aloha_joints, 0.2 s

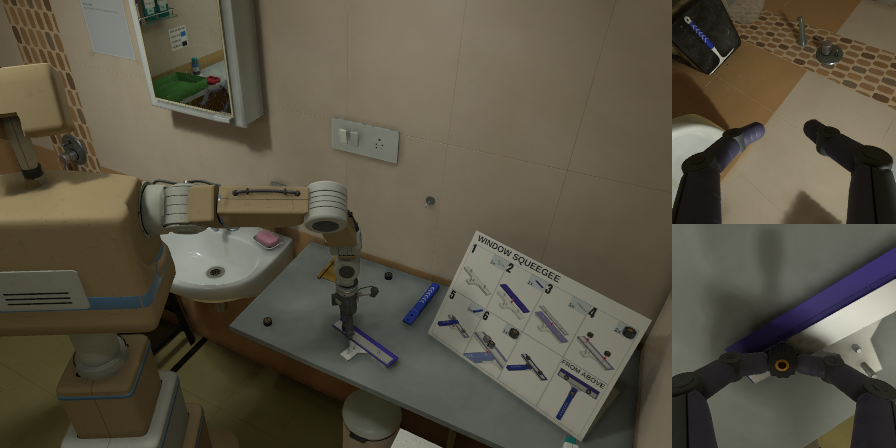R joints 46 98 -103 92 -32 4 -103, 112 -625 21, 0 0 -100, -99 -15 0, 19, tips 0 -19 129, 0 16 130. L joints 19 45 -37 139 7 -86 -104, 452 286 270, 86 9 -51, 42 46 78, 35, tips 0 26 146, 0 -26 146. Torso joints 605. Base. Camera -891 -566 1076, 82 -3 -57, -4 -100 -1
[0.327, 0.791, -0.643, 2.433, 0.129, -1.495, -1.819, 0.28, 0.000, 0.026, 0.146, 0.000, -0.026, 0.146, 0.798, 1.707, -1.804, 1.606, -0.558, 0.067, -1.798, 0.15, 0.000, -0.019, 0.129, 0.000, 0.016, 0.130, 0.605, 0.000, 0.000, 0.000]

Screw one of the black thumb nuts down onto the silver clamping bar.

[0.330, 0.800, -0.650, 2.430, 0.122, -1.488, -1.800, 0.28, 0.000, 0.026, 0.146, 0.000, -0.026, 0.146, 0.810, 1.702, -1.821, 1.607, -0.553, 0.061, -1.333, 0.03, 0.000, -0.017, 0.128, 0.000, 0.012, 0.128, 0.607, 0.000, 0.000, 0.000]
